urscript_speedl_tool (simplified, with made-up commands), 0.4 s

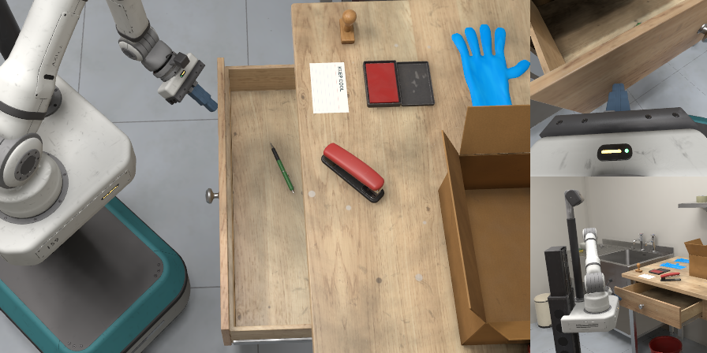R -118 1510 891, 69 63 -36, -47 1 -88, 0. Camera 1566, 0 90 43, 100 0 0

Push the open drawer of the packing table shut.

speedl(in_tool([0.115, -0.113, 0.159, 0.01, 0.42, -0.02]), a=5)
rq_move(255)
